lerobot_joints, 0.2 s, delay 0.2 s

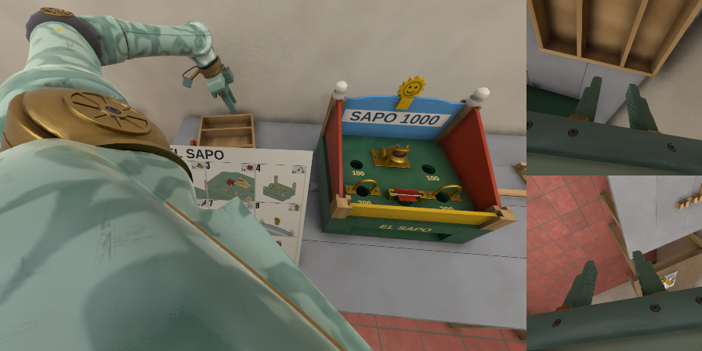R joints 93 68 -77 101 -141 105 -132, 516 -423 363, 41 -15 -90, 72 66 22, 48. L joints 48 89 -65 77 130 -68 -36, 387 601 173, 28 -19 -94, 56 83 0, 33. Torso joints 457. Base. Head 51 54. Camera 78 56 621, 37 45 -81, 77 -63 0
{"right_j1.pos": 93.3, "right_j2.pos": 68.1, "right_j3.pos": -77.1, "right_j4.pos": 100.9, "right_j5.pos": -141.1, "right_j6.pos": 105.3, "right_j7.pos": -132.2, "right_grip.pos": 43, "left_j1.pos": 48.0, "left_j2.pos": 89.0, "left_j3.pos": -64.7, "left_j4.pos": 77.2, "left_j5.pos": 129.6, "left_j6.pos": -68.3, "left_j7.pos": -35.6, "left_grip.pos": 30, "t1.pos": 456.6, "forward.pos": 0.0, "left.pos": 0.0, "turn_left.pos": 0.0, "pan.pos": 50.8, "tilt.pos": 54.4}

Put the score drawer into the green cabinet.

{"right_j1.pos": 93.3, "right_j2.pos": 68.1, "right_j3.pos": -77.1, "right_j4.pos": 100.9, "right_j5.pos": -141.1, "right_j6.pos": 105.3, "right_j7.pos": -132.2, "right_grip.pos": 43, "left_j1.pos": 39.5, "left_j2.pos": 87.6, "left_j3.pos": -70.6, "left_j4.pos": 64.4, "left_j5.pos": 141.4, "left_j6.pos": -60.7, "left_j7.pos": -57.7, "left_grip.pos": 30, "t1.pos": 456.6, "forward.pos": -0.1, "left.pos": 0.1, "turn_left.pos": 0.0, "pan.pos": 50.7, "tilt.pos": 54.4}
